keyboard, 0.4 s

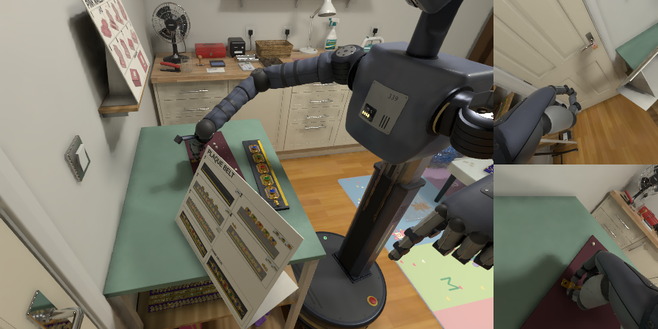R -205 679 897, 0 100 0, -51 0 86, 2, tips 15 33 124, 16 57 125, 6 44 71, -10 40 63, -21 39 57. L 274 305 206, 0 100 0, 93 0 37, 0, tips 33 -78 94, 28 -110 121, 5 -40 64, -10 -38 59, -22 -37 55. Base. Camera 718, 2 62 78, 100 -3 0

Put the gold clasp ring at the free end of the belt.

R> d53 r23 w35 q17 x2 middle 0 0 -3 ring 0 0 -3 little 0 0 -2
